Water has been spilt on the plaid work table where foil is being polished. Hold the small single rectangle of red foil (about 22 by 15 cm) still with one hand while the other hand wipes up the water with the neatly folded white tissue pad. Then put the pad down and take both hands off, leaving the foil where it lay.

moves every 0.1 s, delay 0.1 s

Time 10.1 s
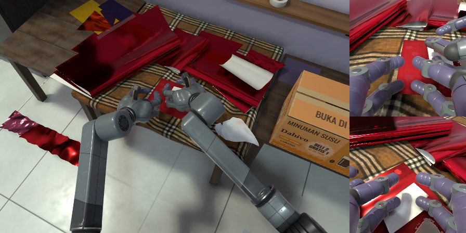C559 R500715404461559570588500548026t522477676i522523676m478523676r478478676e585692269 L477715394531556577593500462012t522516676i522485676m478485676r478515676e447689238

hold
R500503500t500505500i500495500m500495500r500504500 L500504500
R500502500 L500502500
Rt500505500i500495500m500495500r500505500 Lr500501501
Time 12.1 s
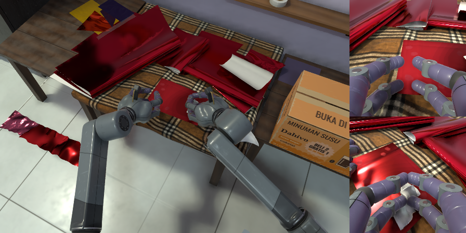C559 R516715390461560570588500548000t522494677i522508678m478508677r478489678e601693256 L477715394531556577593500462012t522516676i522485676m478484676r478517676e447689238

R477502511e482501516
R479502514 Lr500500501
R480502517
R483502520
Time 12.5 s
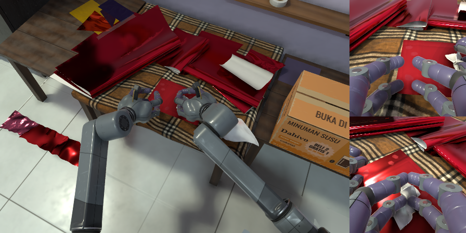C559 R507715396461560570588500548000t522494677i522508678m478508677r478489678e593693262 L477715394531556577593500462012t522516676i522485676m478484676r478516676e447689238

R486502520 Lm500499500
R490502517
R493502513 Lr500500499
R496502507
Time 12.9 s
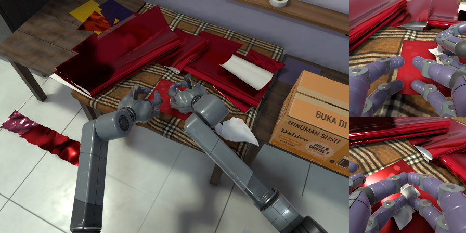C559 R502715403461560570588500548000t522494677i522508678m478508677r478489678e586692268 L477715394531556577593500462012t522516676i522485676m478484676r478516676e447689238

Lm500501500
Lr500499500
hold
hold
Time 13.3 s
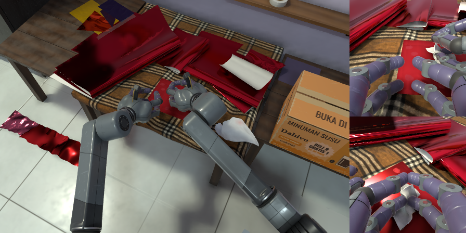C559 R501715403461560570588500548000t522494677i522508678m478508677r478489678e586692269 L477715394531556577593500462012t522516676i522485676m478484676r478516676e447689238

hold
hold
hold
hold
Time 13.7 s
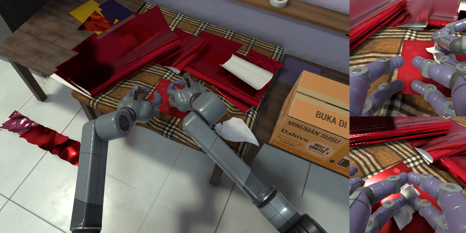C559 R501715403461560570588500548000t522494677i522508678m478508677r478489678e586692269 L477715394531556577593500462012t522516676i522485676m478484676r478516676e447689238

hold
hold
Lr500499500
hold
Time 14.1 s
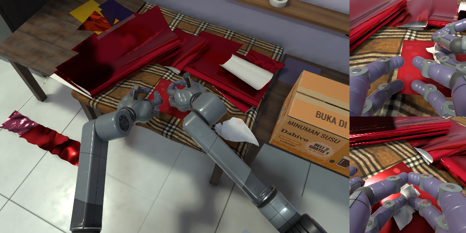C559 R502715403461560570588500548000t522494677i522508678m478508677r478489678e586692269 L477715394531556577593500462012t522516676i522485676m478484676r478516676e447689238

hold
hold
hold
hold
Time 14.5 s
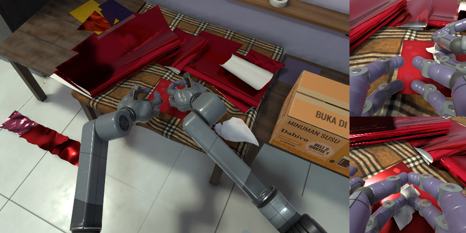C559 R502715403461560570588500548000t522494677i522508678m478508677r478489678e586692269 L477715394531556577593500462012t522516676i522485676m478484676r478516676e447689238

Lm500501499
hold
hold
hold
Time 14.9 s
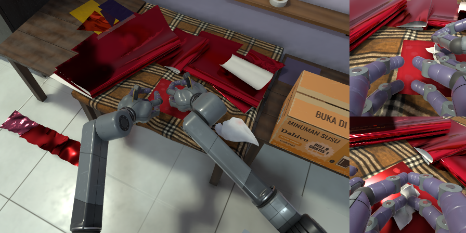C559 R502715403461560570588500548000t522494677i522508678m478508677r478489678e586692269 L477715394531556577593500462012t522516676i522485676m478485675r478515676e447689238

Lm500499501
hold
hold
hold
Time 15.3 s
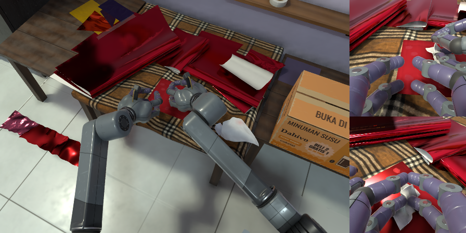C559 R502715403461560570588500548000t522494677i522508678m478508677r478489678e586692269 L477715394531556577593500462012t522516676i522485676m478485676r478515676e447689238

hold
hold
hold
hold
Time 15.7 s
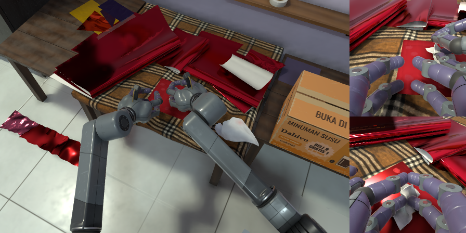C559 R502715403461560570588500548000t522494677i522508678m478508677r478489678e586692269 L477715394531556577593500462012t522516676i522485676m478485676r478515676e447689238

hold
Lm500499500r500501500
hold
hold
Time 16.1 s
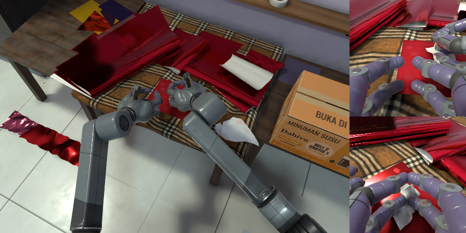C559 R502715403461560570588500548000t522494677i522508678m478508677r478489678e586692269 L477715394531556577593500462012t522516676i522485676m478485676r478515676e447689238

hold
hold
Lm500498501
hold
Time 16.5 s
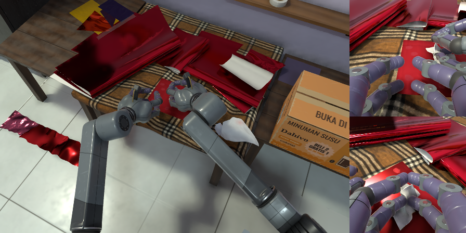C559 R502715403461560570588500548000t522494677i522508678m478508677r478489678e586692269 L477715394531556577593500462012t522516676i522485676m478485676r478515676e447689238

hold
Lr500501501
hold
hold
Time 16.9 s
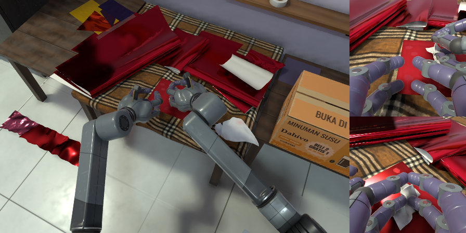C559 R501715403461560570588500548000t522494677i522508678m478508677r478489678e586692269 L477715394531556577593500462012t522516676i522485676m478484676r478515676e447689238

hold
hold
hold
hold
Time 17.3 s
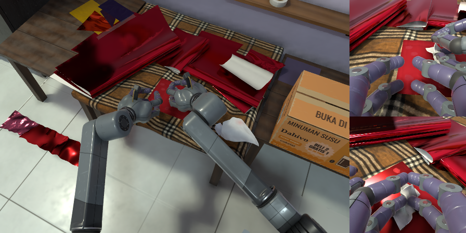C559 R502715403461560570588500548000t522494677i522508678m478508677r478489678e586692269 L477715394531556577593500462012t522516676i522485676m478484676r478515676e447689238

hold
hold
hold
hold
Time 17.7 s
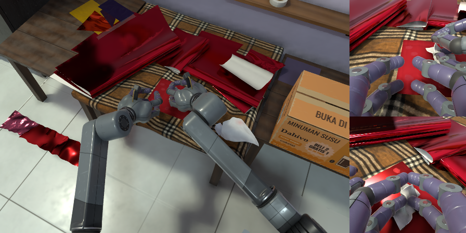C559 R502715403461560570588500548000t522494677i522508678m478508677r478489678e586692269 L477715394531556577593500462012t522516676i522485676m478484676r478515676e447689238

hold
R499501500 L499502500t500503500i500497500m500495501r500505501
R500499500t500503497i500491494m500491495r500511494 L499500500t500511500i500488500m500485501r500515501
R501497499t500481500i500515499m500516499r500487499 L498497501t500519500i500480500m500474500r500526500
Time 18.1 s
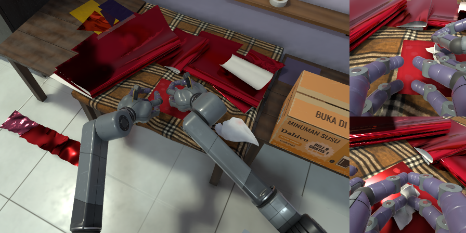C559 R502714403461560570588500548000t522493677i522508677m478508677r478489677e586692269 L477715394531556577593500462025t522523676i522479676m478477677r478523677e447689238

R504493498t500467500i500532499m500534499r500469499 L496493502t500524500i500474500m500465498r500536498
R507484495t500471500i500531500m500538499r500465499e511497500 L493484500t500519500m500477498r500523498
R510476491t500477499i500527499m500526499r500475499e515496499 L490476497m500492499r500508499
R514470484m500511499e519497495 L486468491m500503501r500497501e492502496
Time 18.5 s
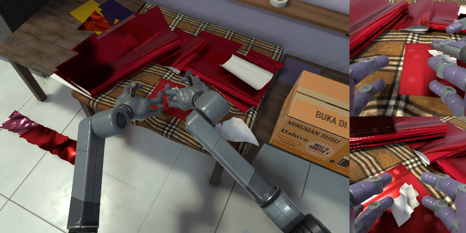C559 R504708401461560570588500548056t522462676i522537676m478542676r478458676e590691268 L474709394531556577593500462068t522544676i522457676m478451675r478549675e445688238

R517466478i500507500r500497500e522497491 L484464483t500501500m500505501r500496501e490504491
R519464473 L483464476e487506487
R519466470 L483466473r500499500e486506486
R519469469 L484469470r500499500e486506484
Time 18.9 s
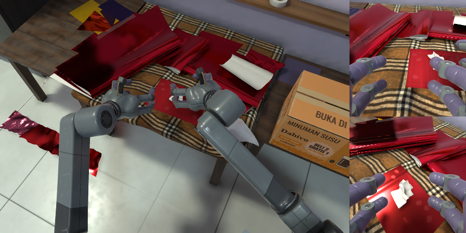C559 R512693390461559570588500548070t522455676i522545676m478544675r478455676e600690263 L467693384531556577593500463070t522545676i522456676m478455676r478545676e440691232

R518470468 L485470469e486506484
R517472469 L486474470e487505485
R515476473 L487478473e489504487
R512481478 L490482478e491502490
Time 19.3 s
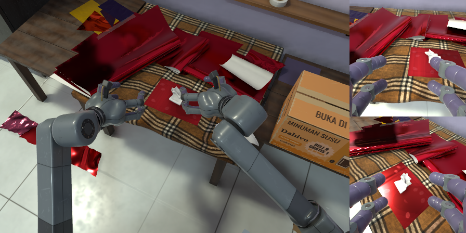C559 R520681377461559570588500548070t522455676i522544676m478544675r478455676e610688257 L461682371531556577593500463070t522545676i522456676m478455676r478545676e434693225

R509487483 L493487484e494501493
R505493491 L496494491
hold
hold
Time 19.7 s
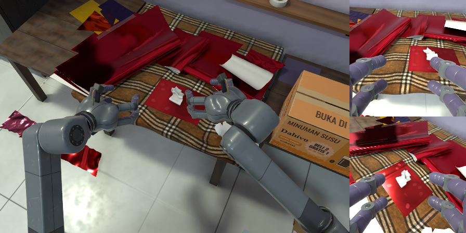C559 R523678372461560570588500548070t522455676i522544676m478544675r478455676e612687254 L459678366531556577593500462070t522545676i522456676m478455676r478545676e433694223

hold
hold
hold
hold
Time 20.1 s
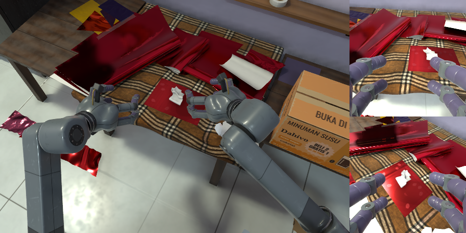C559 R523678372461560570588500548070t522455676i522544676m478544675r478455676e612687255 L459678366531556577593500462070t522545676i522456676m478455676r478545676e433693223

L500499500
hold
hold
hold
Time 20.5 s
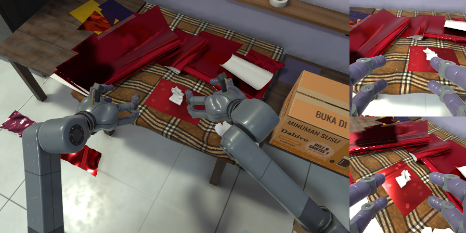C559 R523678372461560570588500548070t522455676i522544676m478544675r478455676e612687255 L459678366531556577593500462070t522545676i522456676m478455676r478545676e433693223

hold
hold
hold
hold
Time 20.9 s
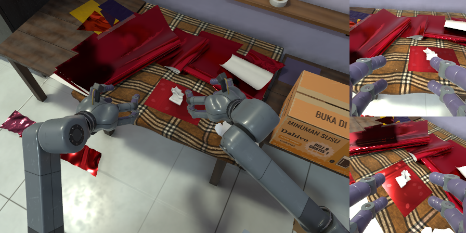C559 R523678372461560570588500548070t522455676i522544676m478544675r478455676e612687255 L459678366531556577593500462070t522545676i522456676m478455676r478545676e433693223

hold
hold
hold
hold
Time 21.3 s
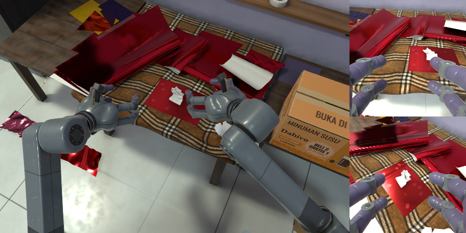C559 R523678372461560570588500548070t522455676i522544676m478544675r478455676e612687255 L459678366531556577593500462070t522545676i522456676m478455676r478545676e433693223

done
